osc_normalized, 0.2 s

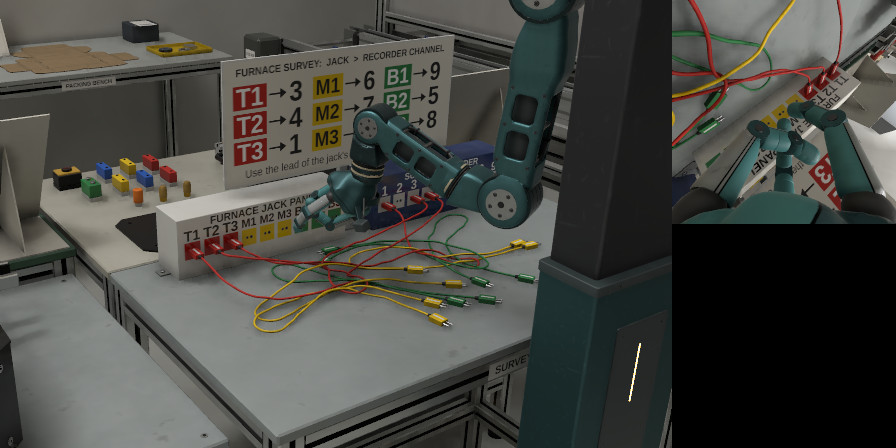R 419 207 100, 54 52 -66, 47 47 75, 22, tips 0 29 106, 12 7 153, -12 7 153. Base. Camera -836 1017 730, 76 -53 -39, -57 -82 3

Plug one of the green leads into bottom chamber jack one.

[-0.047, -0.288, -0.064, -0.041, 0.020, 0.392, 0.71, 0.000, 0.000, 0.000, 0.000, 0.000, 0.000, 0.000, 0.000, 0.000, 0.000, 0.000, 0.000]
